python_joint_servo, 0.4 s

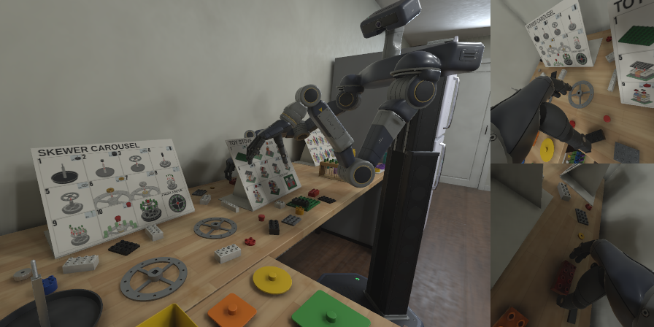R joints 38 58 -70 46 80 -52 -47, 638 -247 35, 0 0 -100, 75 66 0, 74, tips 15 2 124, 23 91 126, 7 91 125, -10 40 66, -22 39 60. L joints 4 34 -2 105 2 -102 -1, 531 209 222, 0 0 -100, -100 0 0, 96, tips 15 12 123, 21 -106 124, 4 -106 125, -13 -107 122, -28 -104 102. Torso joints 630. Base. Camera 634 961 373, -4 -98 -21, -100 3 2
right.servo_j([0.660, 1.004, -1.226, 0.801, 1.402, -0.909, -0.824])
right.gripper.move(0.074)
right.move_thumb(0.015, 0.002, 0.124)
right.move_index(0.023, 0.091, 0.126)
right.move_middle(0.007, 0.091, 0.125)
right.move_ring(-0.010, 0.040, 0.066)
right.move_little(-0.022, 0.039, 0.060)
left.servo_j([0.063, 0.598, -0.027, 1.826, 0.037, -1.778, -0.016])
left.gripper.move(0.096)
left.move_thumb(0.015, 0.012, 0.123)
left.move_index(0.021, -0.106, 0.124)
left.move_middle(0.004, -0.106, 0.125)
left.move_ring(-0.013, -0.107, 0.122)
left.move_little(-0.028, -0.104, 0.102)
torso.move(0.630)
base.move(0.000, 0.000, 0.000)

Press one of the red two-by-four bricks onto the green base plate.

right.servo_j([0.640, 0.985, -1.213, 0.757, 1.409, -0.888, -0.864])
right.gripper.move(0.073)
right.move_thumb(0.015, 0.003, 0.124)
right.move_index(0.023, 0.091, 0.125)
right.move_middle(0.007, 0.092, 0.125)
right.move_little(-0.021, 0.039, 0.060)
